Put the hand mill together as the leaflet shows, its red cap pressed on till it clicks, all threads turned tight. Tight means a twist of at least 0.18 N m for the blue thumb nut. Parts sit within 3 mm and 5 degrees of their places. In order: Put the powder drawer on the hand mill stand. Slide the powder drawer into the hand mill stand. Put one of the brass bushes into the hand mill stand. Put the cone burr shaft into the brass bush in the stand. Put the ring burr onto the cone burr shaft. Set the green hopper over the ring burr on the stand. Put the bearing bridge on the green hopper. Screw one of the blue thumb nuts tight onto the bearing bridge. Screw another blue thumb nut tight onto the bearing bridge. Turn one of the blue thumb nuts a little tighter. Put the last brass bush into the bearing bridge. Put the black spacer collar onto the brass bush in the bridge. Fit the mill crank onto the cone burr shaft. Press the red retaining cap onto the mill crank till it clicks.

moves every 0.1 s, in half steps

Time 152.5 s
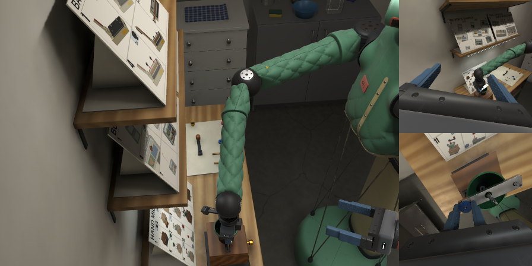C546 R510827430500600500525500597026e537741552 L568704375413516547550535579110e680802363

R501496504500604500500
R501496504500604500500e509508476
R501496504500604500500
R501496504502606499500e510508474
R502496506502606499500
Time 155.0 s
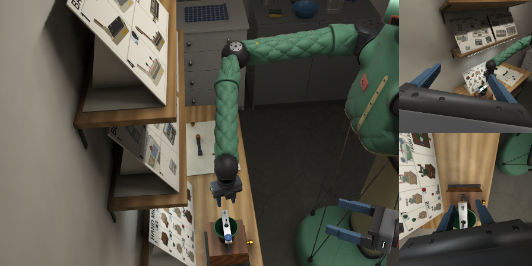C546 R510821467499600500595501531046e529731586 L568704376413516547550535579110e680802364

R505528608501472497500e496514581
R501522607500472500500e500508584
R503530608500472500500e503518581 Le497500497
R501526609500472500500e506512578
R502528604500472500500
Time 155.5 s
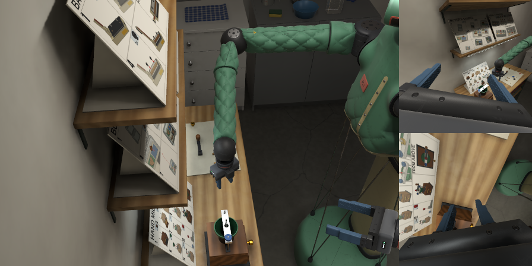C546 R510829496499600500584501555046e529732613 L568704376413516547550535579110e680802363

R503536608502472499500
R502530604502472499500e514516571
R503530602499472498500e517508572
R503532602499472498500
R502532604500472500500
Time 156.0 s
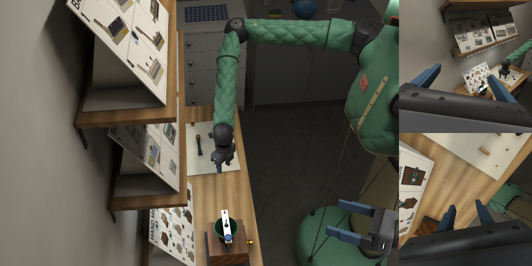C546 R510838524500600500566500575046e534735637 L568704376413516547550535579110e680802363

R502530604500472500500e524510570
R503532606500472500500e528510567
R503534606500472500500e530512566
R502532604500474500500e531510564
R502534604500474500500e532512561
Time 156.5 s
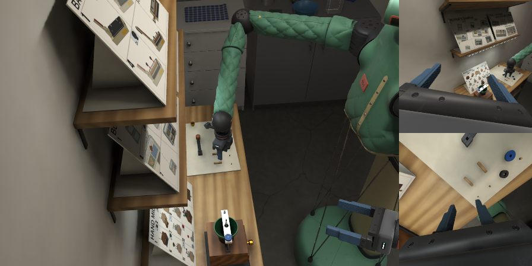C546 R510848553500600500544500590046e544737659 L568704376413516547550535579110e680803364

R502530604501472502500e534504561
R504534604500472500500e535506558
R501532602500472500500
R500532605500472500500
R501532602500472500500
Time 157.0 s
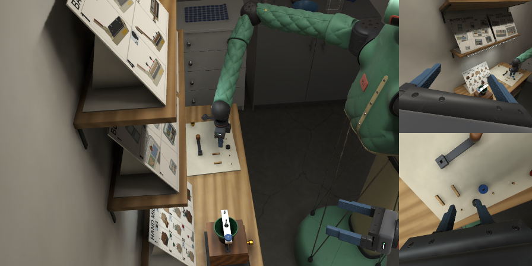C546 R510857581500600500518500598046e555738678 L568704376413516547550535579110e680802364

R502524585500478500500e528504535
R504518564500482500500e517498522
R503508535e507500508
R501502516e499506498
hold
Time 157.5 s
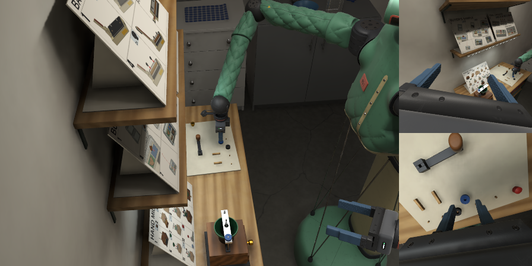C546 R510861592500600500507500600046e562738686 L568704375413516547550535579110e680802364

hold
hold
hold
hold
hold
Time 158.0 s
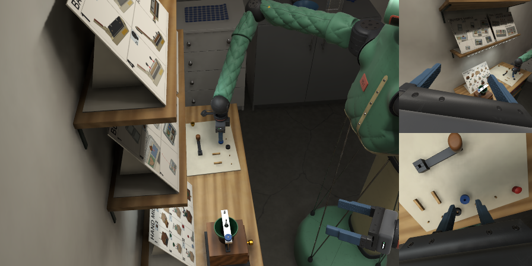C546 R510861592500600500508500600046e562738686 L568704376413516547550535579110e680802364

R502498499
hold
hold
hold
R501514504
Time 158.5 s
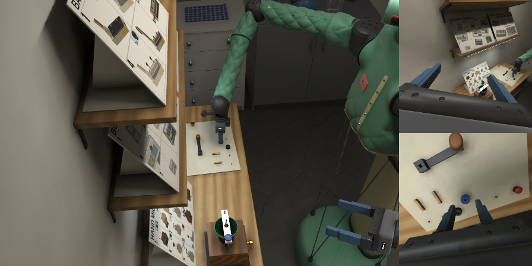C546 R510861592500600500508500600046e561738686 L568704376413516547550535579110e680802364

R501530504
R501540502
R501538502
R501530502
R503518501
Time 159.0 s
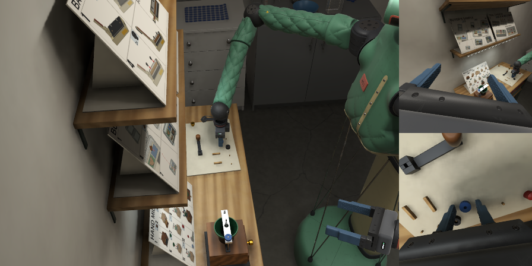C546 R510871592501600500508500600046e560743683 L568704376413516547550535579110e680802364

R503506501501500502500
hold
hold
R501498502500500500460
R501498502500500500460
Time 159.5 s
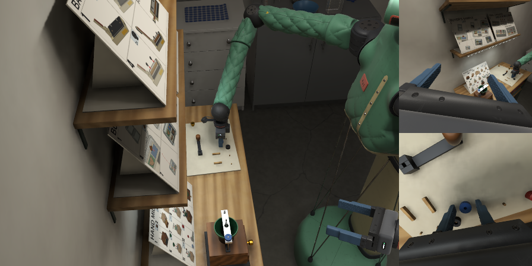C546 R510872592500600500508500600045e560744683 L568704376413516547550535579110e680802364

R501498502500500500460
R501498504500500500466
hold
hold
hold
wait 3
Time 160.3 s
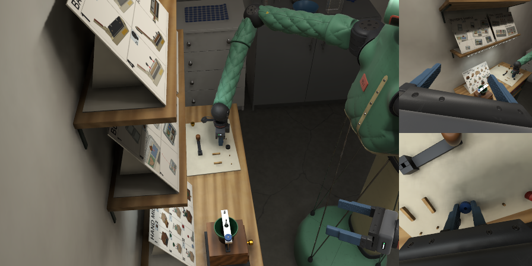C546 R510872592500600500508500600026e560744683 L568704376413516547550535579110e680802364

R503486501
R503472497500498500500
R502456480500494500500e488480489
R502446460500488500500e478476476
R503442432500484500500e466478460
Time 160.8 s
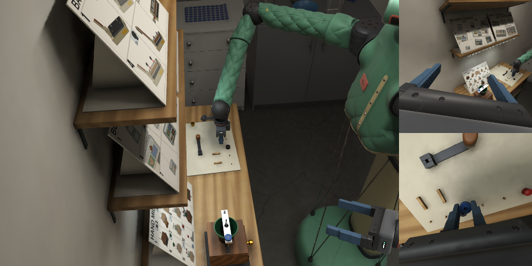C546 R510862586500600500501500600026e558739682 L569704376413516547550535579110e680802364

R502448415500482500500e458484446
R504456406500480500500e451488434
R502460407500482500500e453488431
R501460405500482500500e454490429
R503462405500480500500e455492424
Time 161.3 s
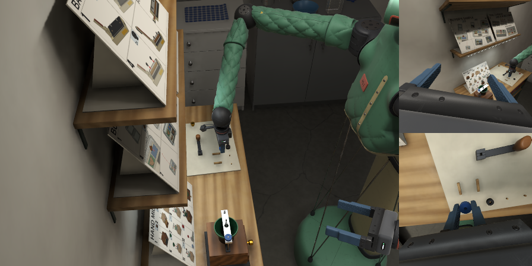C546 R510851560500600501484499599026e547735667 L568704375413516547550535579110e680802364

R505462404497482499500e459496423
R503462405497482499500e460494420
R503464405500482500500e459492412
R504468402501482502500e463496409
R502466403499480503500e467496410 Le497494497
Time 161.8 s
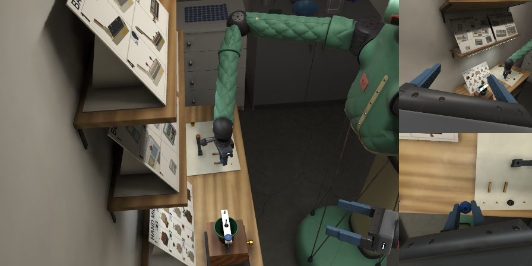C546 R511842533500600500467500594026e537732646 L568704375413516547550535579110e680802364

R502468403498480501500e469500411
R503468405499482498500e473506408
R501462403500482500500e475498403
R503466405498482501500e478498404 Le499496503
R506470401498482501500e482504403
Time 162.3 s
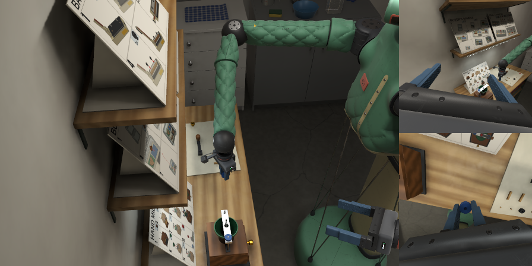C546 R511834506500600500451500587026e531729624 L568704376413516547550535579110e680802364

R504470402500482500500e485506400
R502464401501480502500e489502399
R503470405499482503500e491502400
R503470405498482501500e495504399
R503468405498482501500e500508401 Le497498499
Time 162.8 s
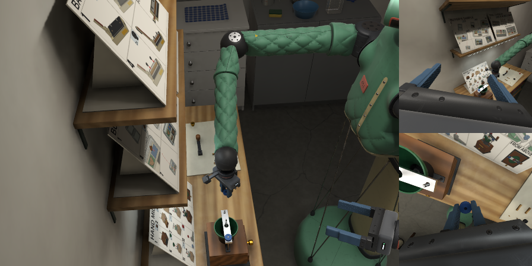C546 R511826478500600500436500577026e528728599 L568704375413516547550535580110e680802363

R504472408498482501500e502510401
R503480424500484500500
R503484442500488500500
R504490472
R502494493
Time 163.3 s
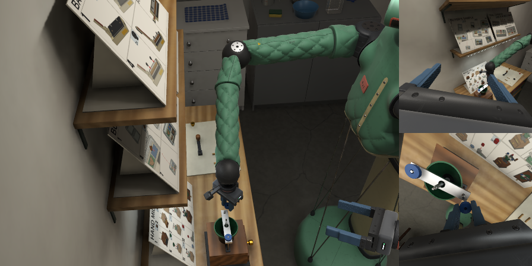C546 R511822462500600500428500570026e529728582 L568704375413516547550535579110e680802363

R501496504
hold
hold
hold
hold
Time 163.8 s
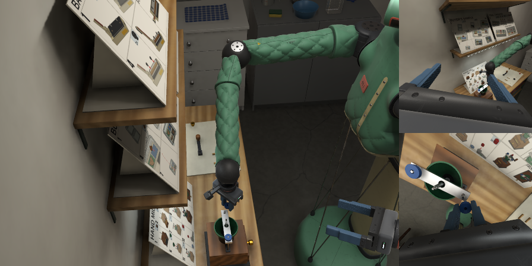C546 R511822462500600500428500570026e529729582 L568704376413516547550535579110e680802363

hold
hold
hold
hold
R491498490
R483498478
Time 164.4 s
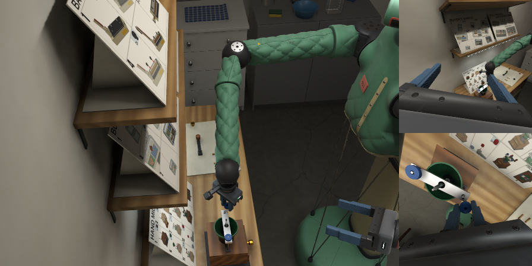C546 R510822461500600500428500570026e529729581 L568704376413516547550535579110e680802363

R486498483
R496498493
R500500500
hold
R504500505
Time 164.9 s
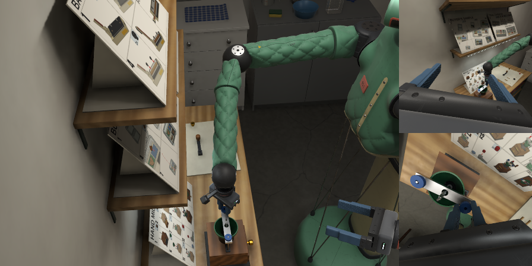C546 R508823458500600500428500570026e530730579 L568704376413516547550535579110e680802363

R503502503
R503502501
R503502501
hold
hold
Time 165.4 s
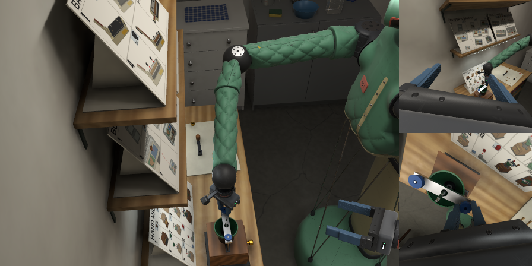C546 R508824458500600500428500570026e530731578 L568704375413516547550535579110e680802363

hold
hold
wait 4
R501502504e503508484
R501508504e503512484
R503508503e503516484
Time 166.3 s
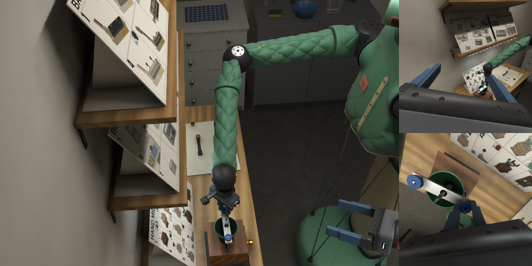C546 R508825458500600500428500570026e530731578 L568704376413516547550535579110e680802363

R503506503500506500500e503518484
R503500503500544500500e503510484
R503500503501586502500
R503500503500602500500e503508482
R503500503500606500500
